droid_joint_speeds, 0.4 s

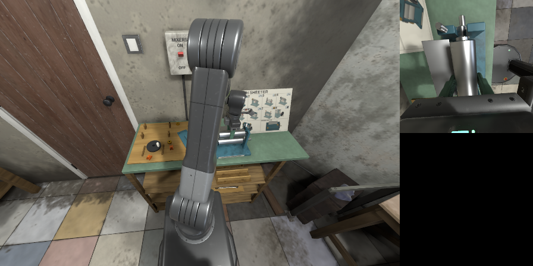R joints 23 31 94 0 55 -114, 447 -234 140, 0 0 -100, -100 -2 0, 49. Torso joints 459. Base. Head -5 44. Camera -86 -9 684, 71 -6 -70, -9 -100 0

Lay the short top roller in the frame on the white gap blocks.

[0.01, 0.03, 0.01, 0.01, -0.04, -0.01, 0.47, 0.000, 0.000, 0.000, 0.000, 0.00, 0.00]
